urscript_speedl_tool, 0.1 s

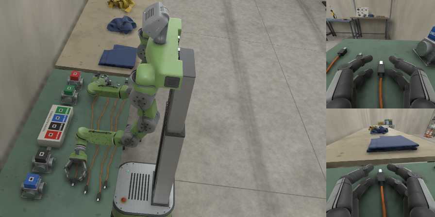R -277 1473 1869, 9 30 95, 99 0 -10, 29, tips 18 -22 146, 18 22 146, -18 22 146, -18 -23 146. L -297 1473 984, -3 31 -95, -100 0 3, 36, tips 18 26 147, 18 -26 147, -18 -26 147, -18 26 147. Base. Camera 1502, 8 68 73, 99 -12 0

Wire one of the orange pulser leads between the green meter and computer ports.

speedl(in_tool([-0.002, -0.004, 0.006, 0.00, 0.00, 0.00]), a=5) # right
rq_move(195) # right
set_thumb([0.000, 0.000, 0.000]) # right
set_index([0.000, 0.000, 0.000]) # right
set_middle([0.000, 0.000, 0.000]) # right
set_ring([0.000, 0.000, 0.000]) # right
speedl(in_tool([-0.001, -0.006, 0.006, 0.00, 0.00, 0.00]), a=5) # left
rq_move(181) # left
set_thumb([0.000, 0.000, 0.000]) # left
set_index([0.000, 0.000, 0.000]) # left
set_middle([0.000, 0.000, 0.000]) # left
set_ring([0.000, 0.000, 0.000]) # left
set_base([0.000, 0.000, 0.00])
